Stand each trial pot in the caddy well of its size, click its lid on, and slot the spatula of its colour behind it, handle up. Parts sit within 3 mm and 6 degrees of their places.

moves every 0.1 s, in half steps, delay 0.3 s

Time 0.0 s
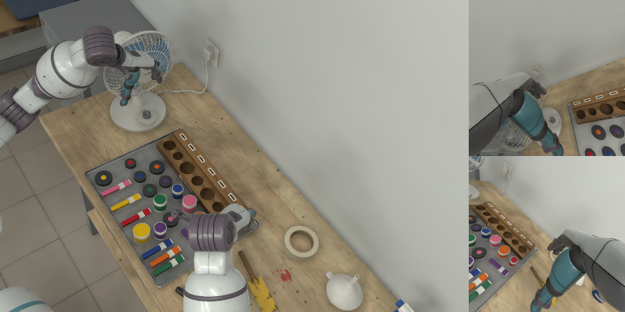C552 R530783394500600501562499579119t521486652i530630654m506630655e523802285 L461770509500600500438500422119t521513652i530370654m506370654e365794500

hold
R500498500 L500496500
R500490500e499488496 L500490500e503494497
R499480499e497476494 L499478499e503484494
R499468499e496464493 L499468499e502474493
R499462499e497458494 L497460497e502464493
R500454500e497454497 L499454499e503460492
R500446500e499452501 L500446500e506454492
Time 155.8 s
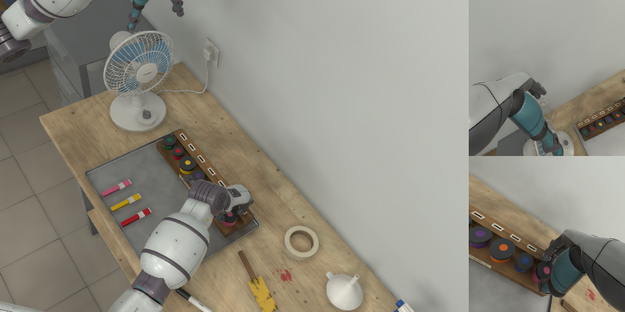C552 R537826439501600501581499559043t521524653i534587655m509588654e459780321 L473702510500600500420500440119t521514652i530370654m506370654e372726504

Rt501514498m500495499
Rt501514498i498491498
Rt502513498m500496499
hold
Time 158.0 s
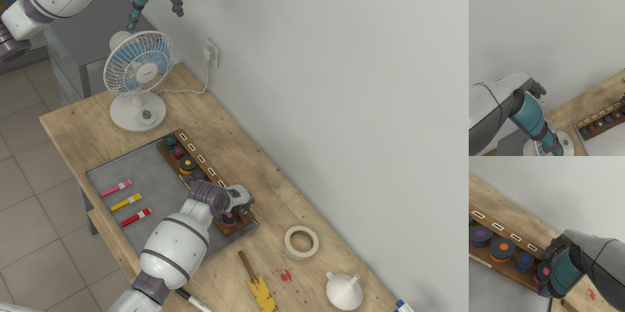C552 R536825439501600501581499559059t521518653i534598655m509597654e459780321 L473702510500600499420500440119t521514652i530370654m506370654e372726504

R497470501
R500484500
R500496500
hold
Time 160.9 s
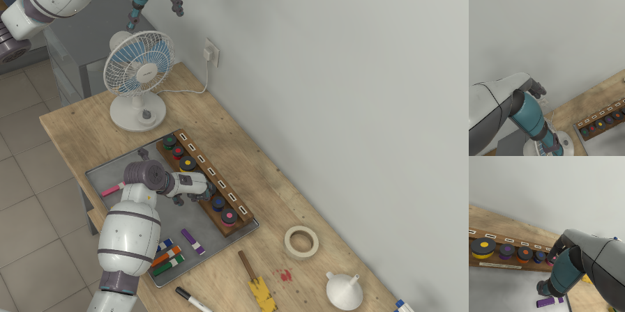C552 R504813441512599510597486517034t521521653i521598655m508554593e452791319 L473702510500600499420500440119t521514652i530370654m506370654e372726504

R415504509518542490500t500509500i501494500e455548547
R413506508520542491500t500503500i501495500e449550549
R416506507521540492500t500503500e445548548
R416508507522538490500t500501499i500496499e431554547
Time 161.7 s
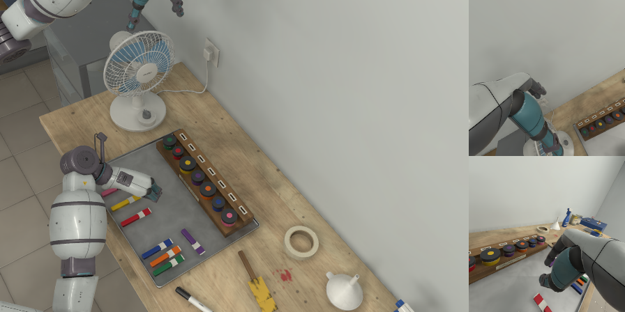C552 R472814444534591524588479457010t521536653i523579655m508554593e433811335 L473702510500600500420500440119t521514652i530370654m506370654e372726504

R434540504530534490500t500509498i501491498e383546520
R442552502530530493500t500498501i500503501m500500502e402536508
R454554502529526494500m500500503e421526499
R463550503527524493500e434520497
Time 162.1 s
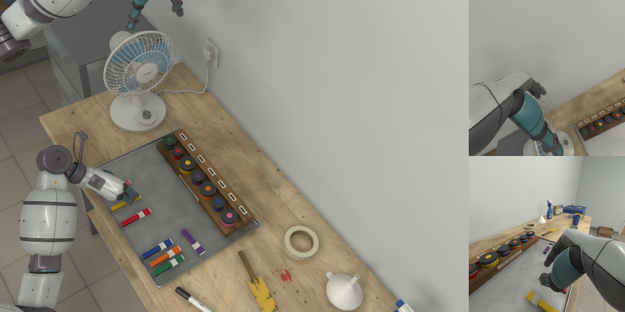C552 R457817446545583532573486433005t522539652i524575654m509554591e405827343 L473702510500600500420500440119t521514652i530370654m506370654e372726504

R476546502519518495500i499503500m500500501
R486538501512510496500
R496528500507506500500
R497520501504504500500
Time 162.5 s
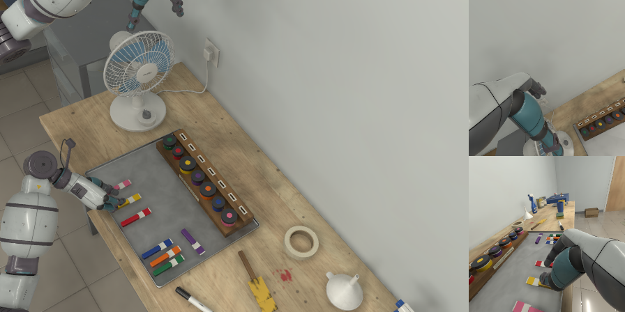C552 R447827447556573539558498419008t522538653i524578655m509554592e388833344 L473702510500600500420500440119t521514652i530370654m506370654e372726504

R498512499
R500506500
hold
hold
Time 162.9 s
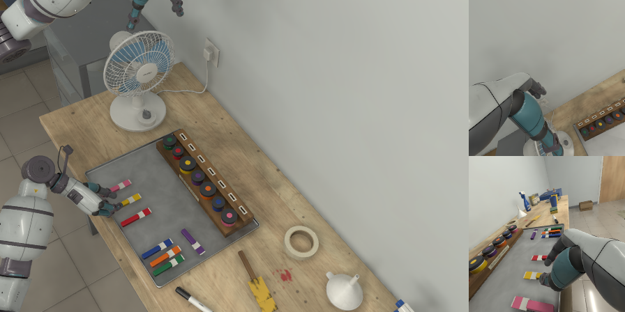C552 R445833447559570540554503416009t522537653i523579655m509554593e382834343 L473702510500600500420500440119t521514652i530370654m506370654e372726504

hold
R498518499
R499534497e496502488
R499542497e495502485
R503532499e497502489
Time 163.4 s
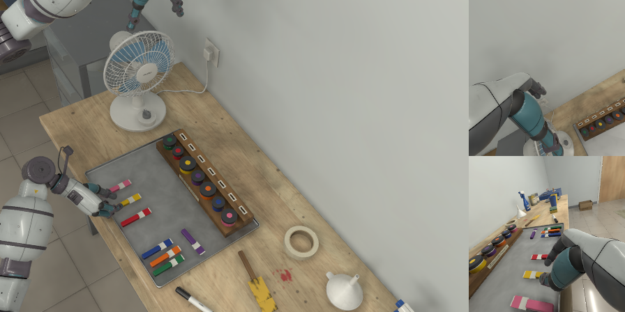C552 R445834447559570540553503416009t522537653i523579655m509554593e382834343 L473702510500600499420500440119t521514652i530370654m506370654e372726504

R500520500e496502495
Rt499500500e497502498
hold
Rt497500500
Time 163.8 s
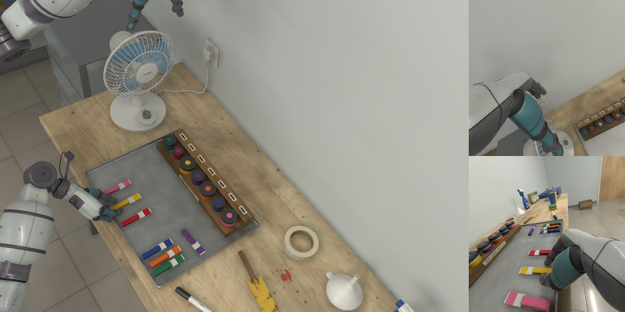C552 R446840447560570540553503416009t522537653i523579655m509554593e381835341 L473702510500600500420500440119t521514652i530370654m506370654e372726504

hold
Rt498504500i500498501
Rt498506500i500497501
Ri500496500
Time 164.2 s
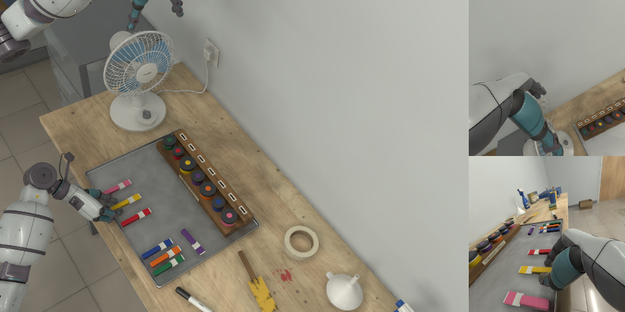C552 R445841446560570540554503416009t523537654i524578654m509554593e381835340 L473702510500600499420500440119t521514652i530370654m506370654e372726504

Rt498507499i501493499
Rt498508499i501492499
hold
Rt497504498i500498499
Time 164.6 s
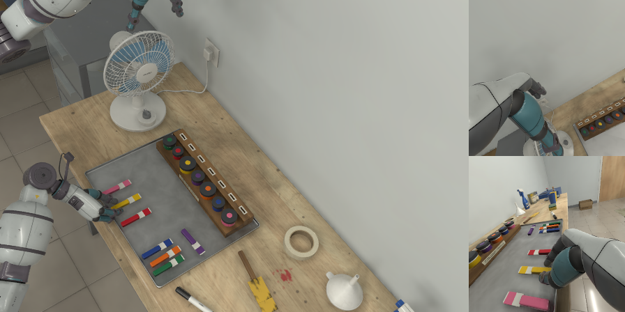C552 R445840446560569540553503416006t524539654i524577656m509554593e381835340 L473702510500600499420500440119t521514652i530370654m506370654e372726504

Rt498508497i501495498m500500498
Rt498510496i501493497m500499496
Rt498510497
R503496499m500500496
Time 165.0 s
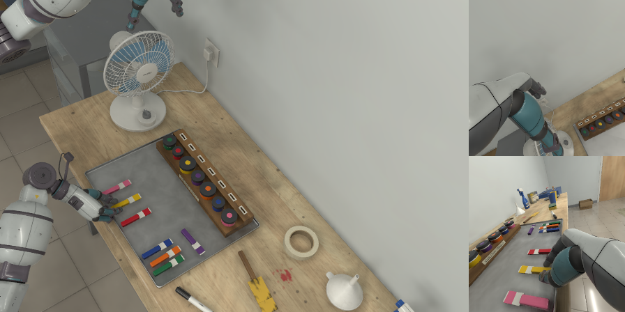C552 R445841447559570540554503416003t524541655i524574656m509554593e380835340 L473702510500600499420500440119t521514652i530370654m506370654e372726504

R503480499m500500496
R503458502492494502500
R503442502479484504500t500506499i500495499m500500496e544488513
R507434504464470506500t501505499i500497499e570480512
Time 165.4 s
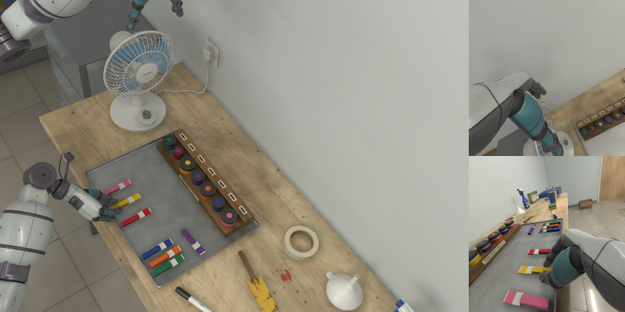C552 R445840446559570540554503416001t523541653i524573655m509554588e380835340 L473702510500600499420500440119t521514652i530370654m506370654e372726504

R512432507452460510500m500501498e586472513
R518432513449452514500i501495499e588468516
R523432516451448515500t502506499i501494499e580468518
R528438519455444517500t502507498e574468517
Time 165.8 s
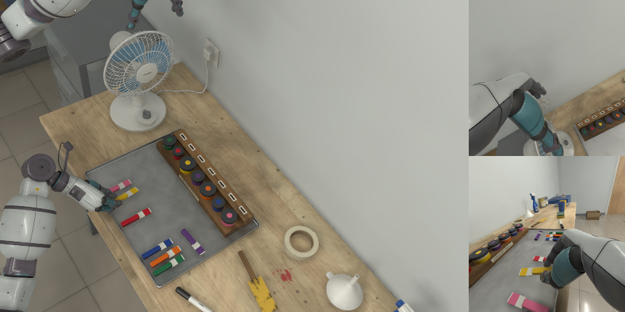C552 R446829447552578535565491425002t522542653i524574655m509554584e388833342 L473702510500600500420500440119t521514652i530370654m506370654e372726504

R534440525457440516500t502506498e581462517
R542444530463438515500t501507498m500500499e589454512
R549454535467436515500i501492497m500500498e588450505
R556462539473434514500t500507498m500501497e583450499
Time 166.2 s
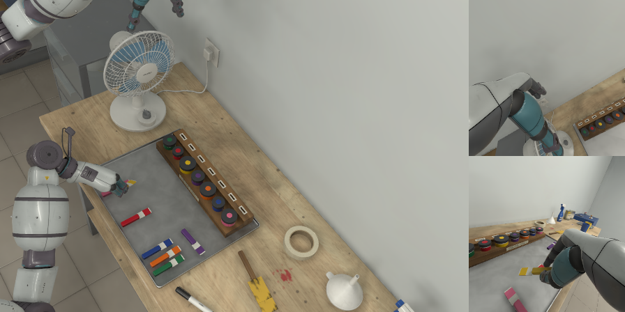C552 R450816450532592522589479459002t523542653i524574655m509555583e404827346 L473702510500600499420500440119t521514652i530370654m506370654e372726504

R561468542478432513500e580448492
R563478543482430510500t501508498i501493498m500501498
R566484545488428509500
R565488547492426505500
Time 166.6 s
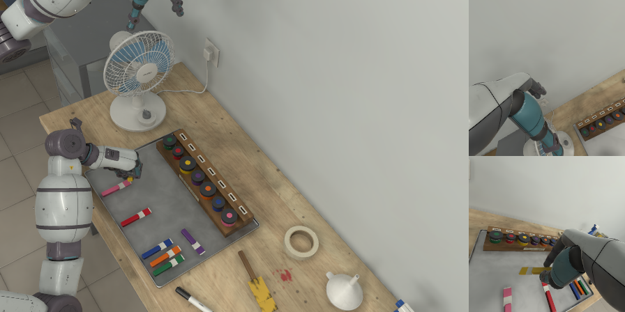C552 R459808457516598510598483507002t523542653i524574655m509555581e422817348 L473702510500600500420500440119t521514652i530370654m506370654e372726504

R565492547498426499500
R564494546501426494500
R563496543505428489500
R563494543508430484500
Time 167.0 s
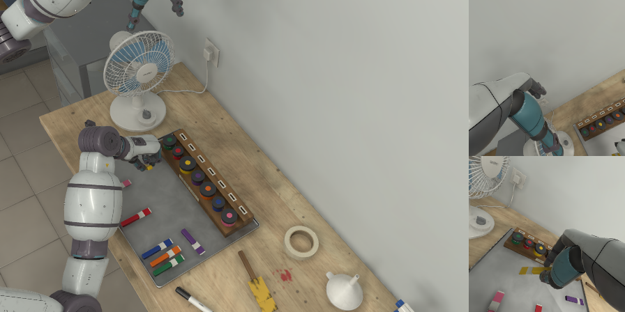C552 R471805466508600505583490555002t523542653i524574655m509556579e436806346 L473702510500600500420500440119t521514652i530370654m506370654e372726504

R561496542509430477500
R558496540508432472500
R556498539508436467500
R554498538507438465500
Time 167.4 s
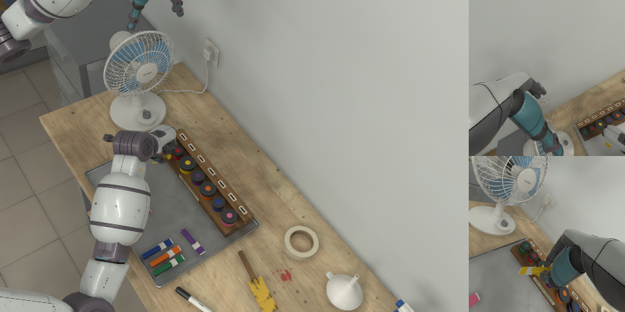C552 R484803475515598511545484588002t523542653i524574655m509556579e446797341 L473702510500600500420500440119t521514652i530370654m506370654e372726504

R554500538505440461500
R553502537504442455500
R551508536503446453500
R547516534500450453500
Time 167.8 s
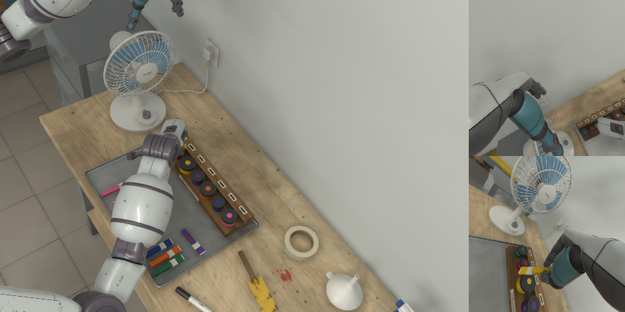C552 R495802483530592523498476597002t523542653i524574655m509556579e454787339 L473702510500600500420500440119t521514652i530370654m506370654e372726504

R541524529498456454500
R531528521498466461500
R519532511498480476500
R509524505498490487500
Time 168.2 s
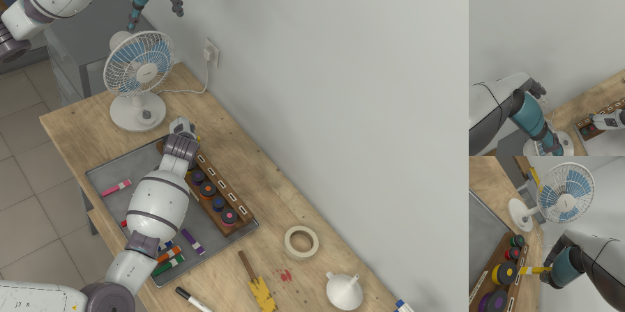C552 R506803491547580538456484588002t523542653i524574655m509556579e459779342 L473702510500600500420500440119t521514652i530370654m506370654e372726504

R501514503t501505499i501495499
R499506502t500504499i500496499m500499502
Rm500499504
Rm500499504
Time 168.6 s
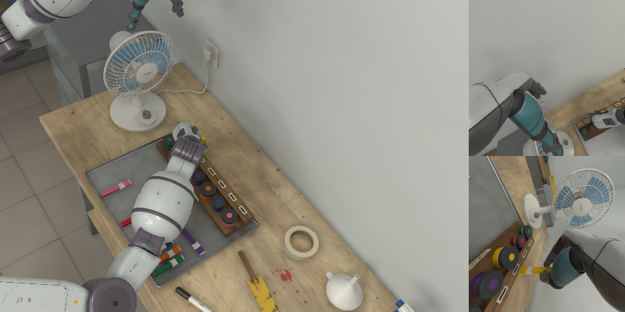C552 R510808494554572543443494582002t523542653i524574655m509556579e460778345 L473702510500600500420500440119t521514652i530370654m506370654e372726504

Rm500500503
hold
hold
R499508497503500502500
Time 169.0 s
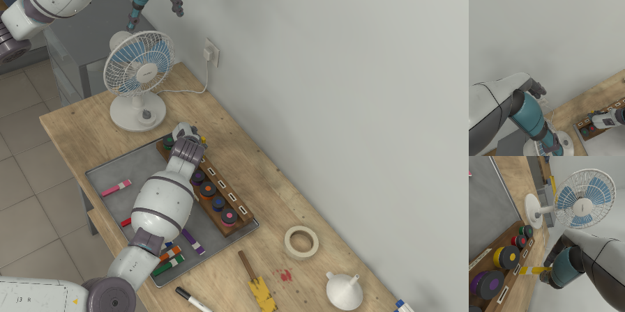C552 R510809494554572543443494582002t523542653i524574655m509555583e459778345 L473702510500600499420500440119t521514652i530370654m506370654e372726504

R499514497507498504500
R499518497
R502512501
R502510501
R500508500
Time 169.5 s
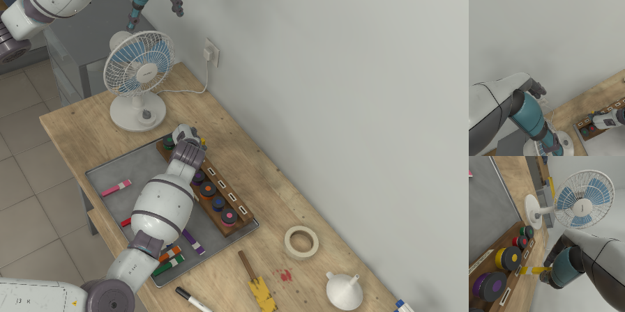C552 R509811494553572546442491581002t523542653i524574655m509555584e459779344 L473702510500600499420500440119t521514652i530370654m506370654e372726504

hold
R501506498
Rt501505499i501494498
Rt502506499i501493498
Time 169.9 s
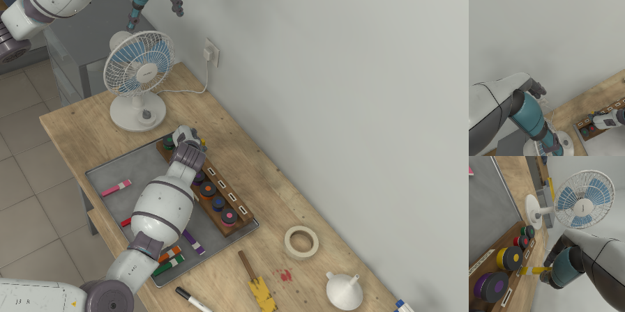C552 R509812494553571546442490581002t522542653i524575655m509555584e458780344 L473702510500600499420500440119t521514652i530370654m506370654e372726504

Rm500500498
R500500500t503507498i501492498m500500497
R500492500m500500496
R502486501
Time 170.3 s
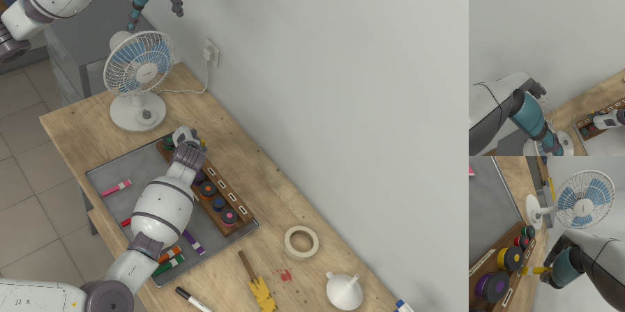C552 R509812494553571546442490581002t522542653i524574655m509555584e458781344 L473702510500600499420500440119t521514652i530370654m506370654e372726504

R503482499t501505499i501495499
Rt499504499i500496499m500500501
R501500498m500500503
R500504500m500500504
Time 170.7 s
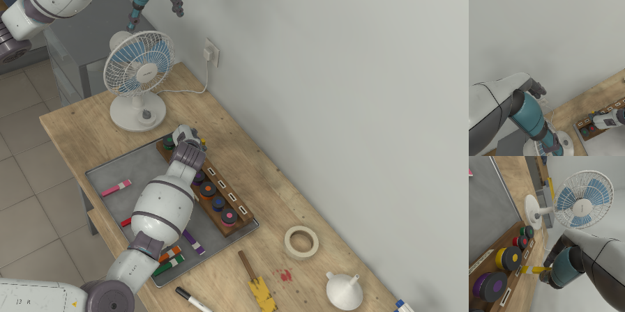C552 R510810494553571546442490581002t524542653i524574655m509555580e458780344 L473702510500600499420500440119t521514652i530370654m506370654e372726504

R500504500
hold
hold
hold
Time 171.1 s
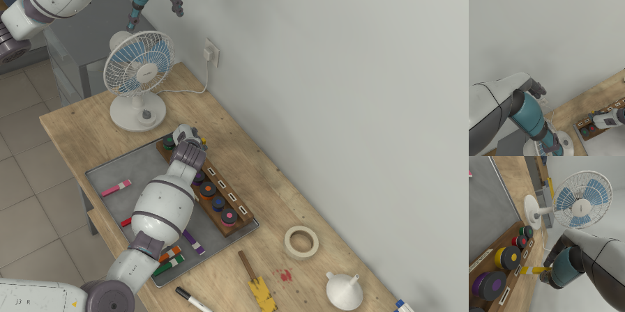C552 R510810494553571546442490581002t523542653i524574655m509555583e459780344 L473702510500600499420500440119t521514652i530370654m506370654e372726504

R500504500497498501500
R499508502496498500500
R499510502
R499510502
R500510500
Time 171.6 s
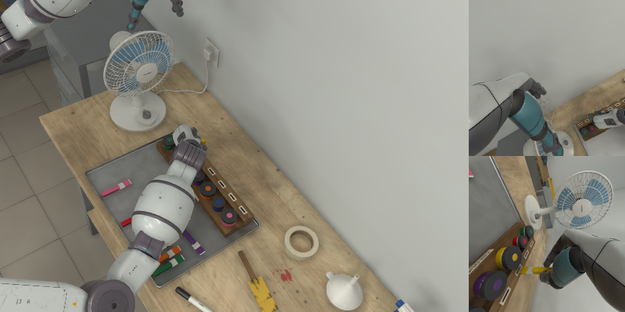C552 R510810494552572546442491581002t523542653i524574655m509555584e459780344 L473702510500600500420500440119t521514652i530370654m506370654e372726504

R500508500m500499501
hold
hold
hold
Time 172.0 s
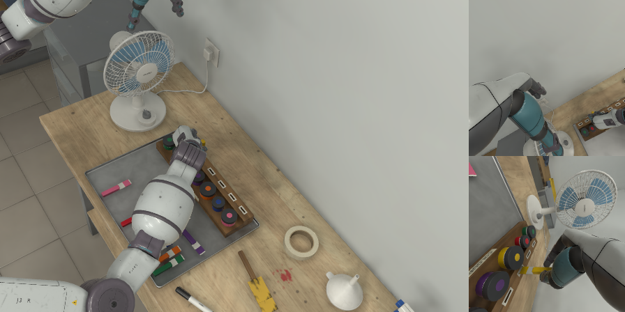C552 R509812494552572545441492581002t523542653i524574655m509555584e458780345 L473702510500600499420500440119t521514652i530370654m506370654e372726504

R500528500
R500552500e492514502
R498554499
R503526499
hold
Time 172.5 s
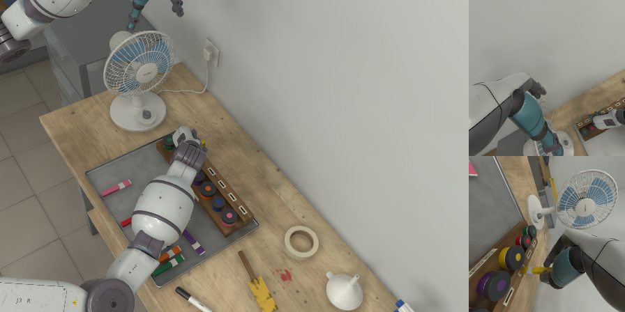C552 R510814494553572545442492581002t523542653i524574655m509554585e458780345 L473702510500600500420500440119t521514652i530370654m506370654e372726504

hold
hold
Rt502505499i501494498
Rt502506499i501493498m500501499
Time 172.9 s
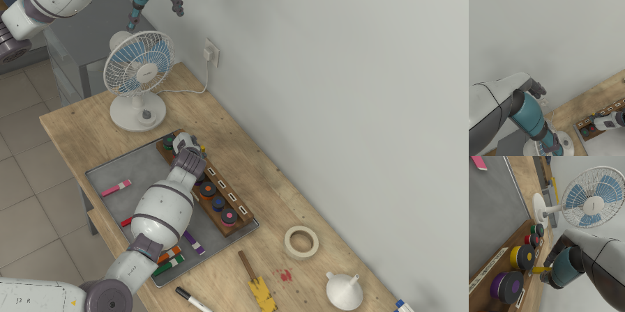C552 R510821494552572545442492581002t522542653i524574655m509554585e457782345 L473702510500600500420500440119t521514652i530370654m506370654e372726504

Rt501503499i500497499m500500499
Rt499500500i500501500m500499500
Rt500499500m500499501
Rt500499500i500501500
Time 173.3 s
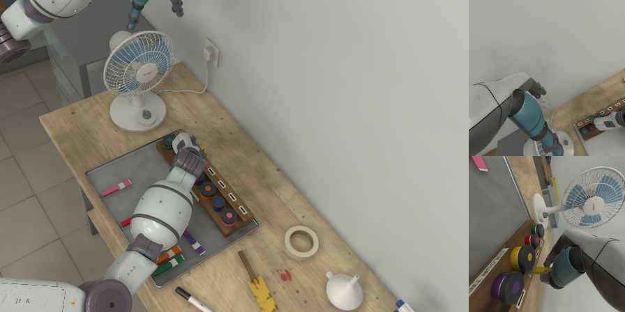C552 R509821494552572545442492581001t522542653i524574655m509554585e457782345 L473702510500600499420500440119t521514652i530370654m506370654e372726504

Rt501498500i500501500
hold
Rt500496500i499504500
R498500499m500500502
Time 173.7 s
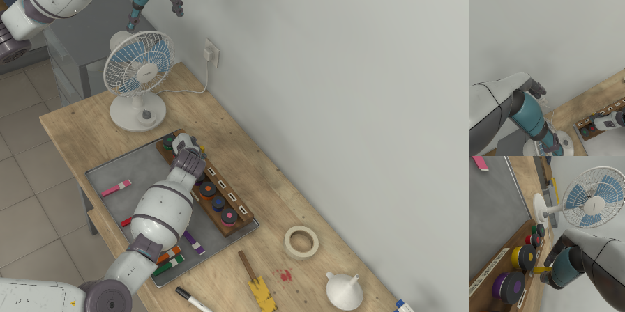C552 R509821494552572545442492581003t522541653i524576655m509554585e457783345 L473702510500600499420500440119t521514652i530370654m506370654e372726504

Ri500502500m500500503
Rm500499504
R495490497m500499504
R484470488m500500503
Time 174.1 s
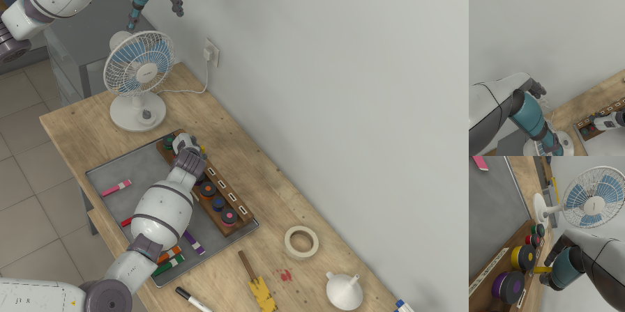C552 R509821494552572545441492581008t522538653i523579655m509554586e457783345 L473702510500600500420500440119t521514652i530370654m506370654e372726504

R473456479501508510500m500501502
R463456475502524532500m499501502
R456468476503540549500
R452478478502550555500m500501502
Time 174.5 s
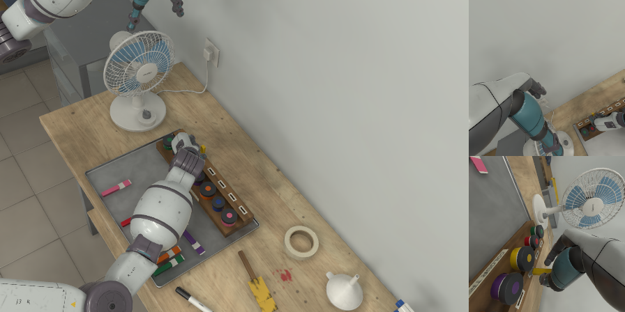C552 R508819493552572545442492581009t522537653i524579655m509553590e457782343 L473702510500600499420500440119t521514652i530370654m506370654e372726504

R449488480501554552500m500501501
R448492482499558551500
R446498481497562547500
R445498478496564542500
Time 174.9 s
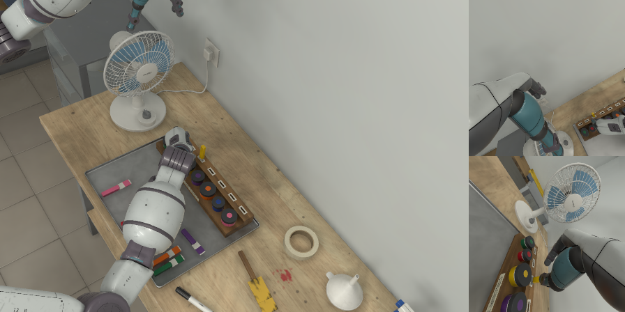C552 R500812487540585535467478592009t522537653i524579655m508554592e456784338 L473702510500600499420500440119t521514652i530370654m506370654e372726504

R444500477494566536500
R441502478495570532500
R439502477495572527500
R437504476494574522500
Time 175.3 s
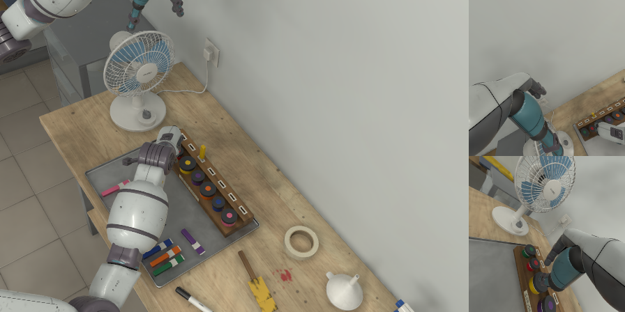C552 R488812482521595521515476596009t522537653i524579655m508554593e450793338 L473702510500600499420500440119t521514652i530370654m506370654e372726504

R436502475495576516500
R433504476498576511500
R431504475502576504500
R430506473505576499500
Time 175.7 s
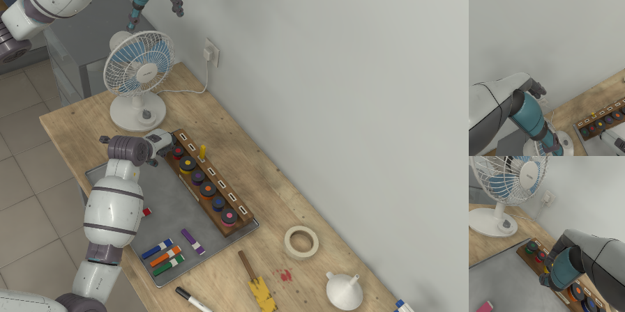C552 R476812477508599512563486577010t522537653i524579655m508555593e439804343 L473702510500600499420500440119t521514652i530370654m506370654e372726504

R430510474509576494500
R430514473513574489500e421538538
R431516475520572486500e420538528
R434520474525570485500e417538522
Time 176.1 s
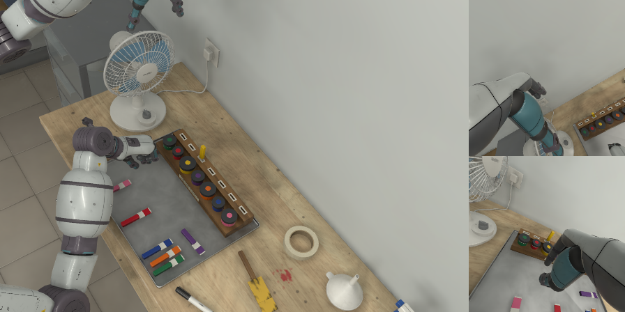C552 R463812471508599511593489534009t522537653i524579655m508555593e425814352 L473702510500600499420500440119t521514652i530370654m506370654e372726504

R436528475530566485500e408540517
R437532476535564484500e405538510
R443538479540562484500e402534504
R449548480544558485500e401532498
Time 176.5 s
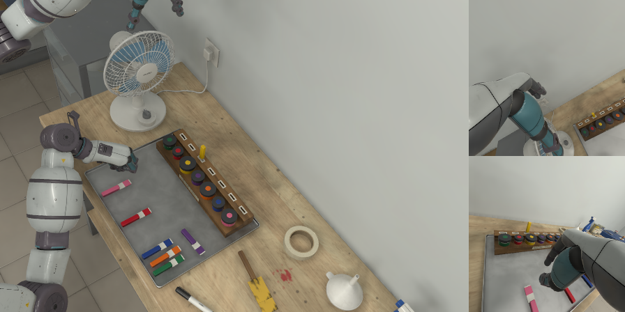C552 R450815466522596519596481482010t522537653i524579655m508555593e408822358 L473702510500600499420500440119t521514652i530370654m506370654e372726504

R458554484546554486500e402528492
R466558486548550487500e431520486
R476552493543540491500e466510486
R487548494529526494500e481508486
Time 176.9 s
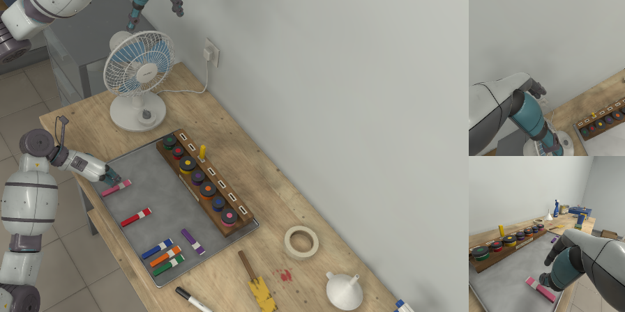C552 R440821462542585531577485438010t522537653i524579655m508555593e389830358 L473702510500600499420500440119t521514652i530370654m506370654e372726504

R495536497515514498500e483506490
R498522499
R499508502
hold
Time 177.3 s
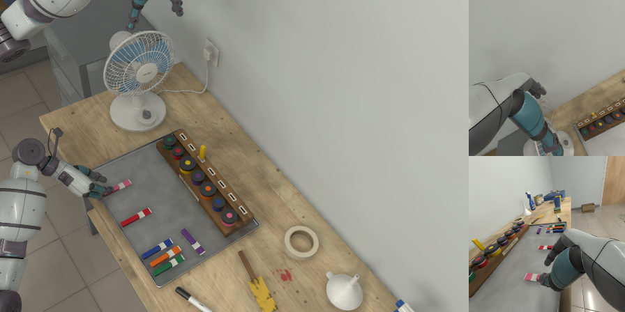C552 R436831460558571540555501417010t522537653i524579655m508555593e379833355 L473702510500600500420500440119t521514652i530370654m506370654e372726504

hold
hold
hold
R500516500
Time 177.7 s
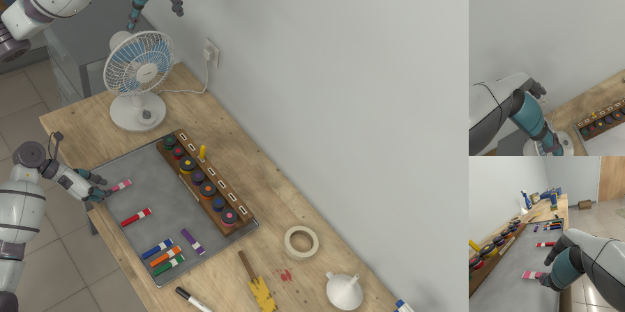C552 R435834460559570540553503415010t522537653i524579655m508555593e377833355 L473702510500600499420500440119t521514652i530370654m506370654e372726504

R500532500
R498538499
R500530500
R500518500
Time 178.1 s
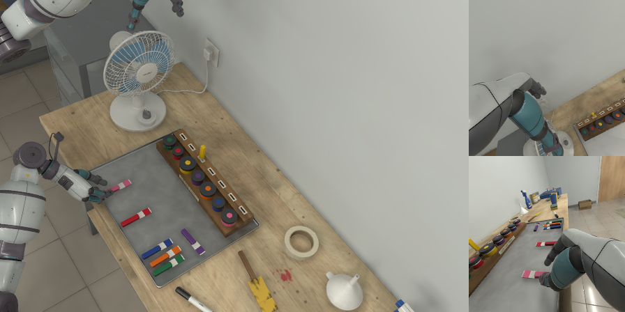C552 R436836460559570540553503415010t522537653i524579655m508555593e377833355 L473702510500600499420500440119t521514652i530370654m506370654e372726504

hold
R500506500500500500500t498500500
hold
hold
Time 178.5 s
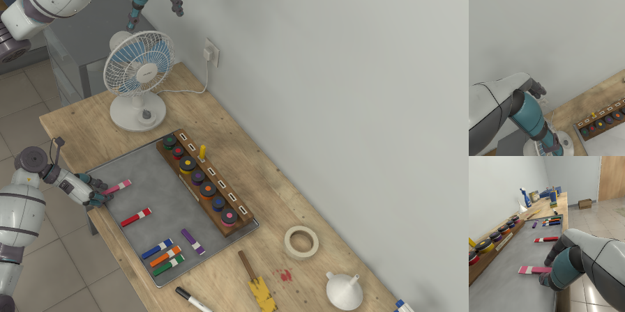C552 R435840460559570540553503415009t523537653i524579655m508555593e375834353 L473702510500600500420500440119t521514652i530370654m506370654e372726504

Rt498504500i500496500
Rt498505500i500494500
hold
Rt498507499i500492499
Rt498507499i500491499
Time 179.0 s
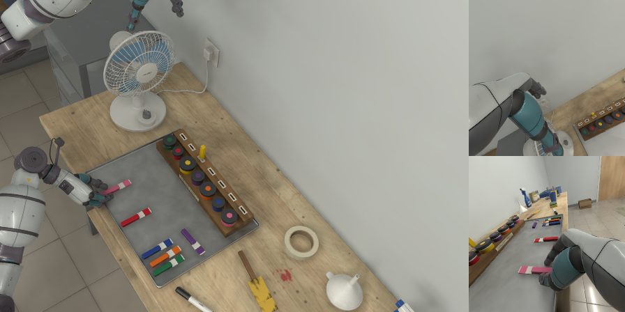C552 R435840460560569540553503415009t523537654i524579655m508555593e375834353 L473702510500600499420500440119t521514652i530370654m506370654e372726504

Rt499507499i501490499
Rt499503500i501490499
Rt499504499i501492498
Rt499507497i501489496m500500496
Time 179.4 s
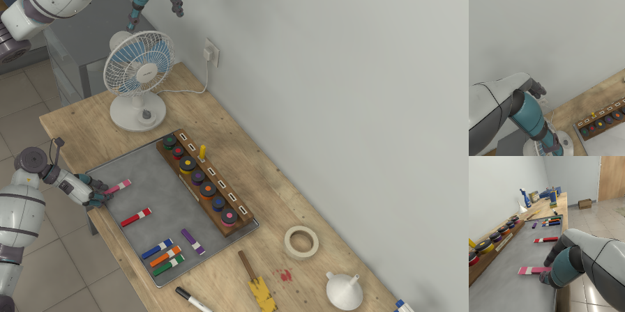C552 R436840459560569540553503415004t523541654i524577656m508555593e375834353 L473702510500600499420500440119t521514652i530370654m506370654e372726504

Rt499508497i501489496
R501498503t499510497i502487496m500500496
R501480503m500500496e510498506
R502454504492494502500m500500496e523494512
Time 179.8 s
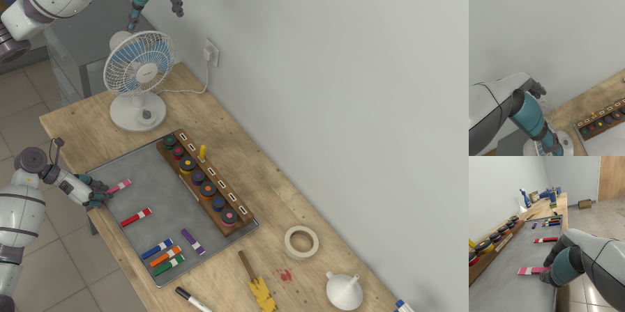C552 R435840459560569540553503415002t523542654i524575657m508555592e375834353 L473702510500600500420500440119t521514652i530370654m506370654e372726504

R505432503478484505500t501508499i501491498m500500496e535488516
R511422502464470509500t501507499i500493498m500500496e527488521
R519416500453460511500m500500498e526488523
R529418499451452512500t502507498i501493498e534488521
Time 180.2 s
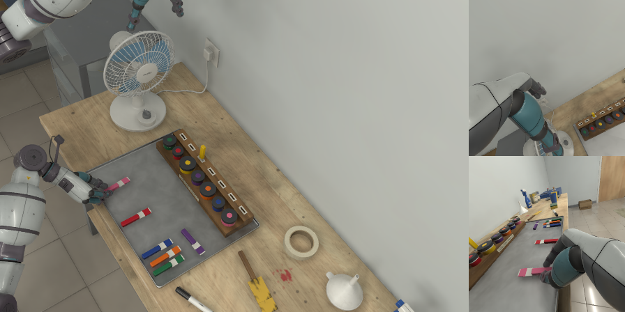C552 R435836460559571539554501416001t521542654i524573656m508555586e377834354 L473702510500600499420500440119t521514652i530370654m506370654e372726504

R545418499452448513500t502508498m500500501e563480515
R560428497454444514500
R574438494458440514500
R582454492463438515500t501509498i501492498e615462476
